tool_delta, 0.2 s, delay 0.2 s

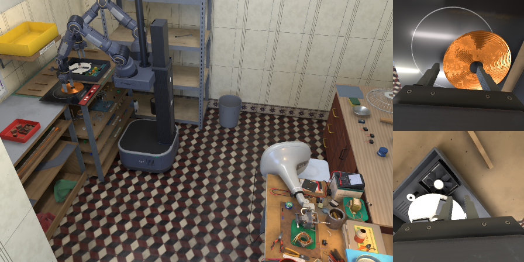R -927 1219 2522, 0 100 0, 70 0 71, 25. L -916 1259 2099, 0 100 0, 18 0 98, 80. Base. Camera 1316, 0 62 79, 100 -1 0

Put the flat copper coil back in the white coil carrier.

R500500500 L499498504500500500500 B500500500
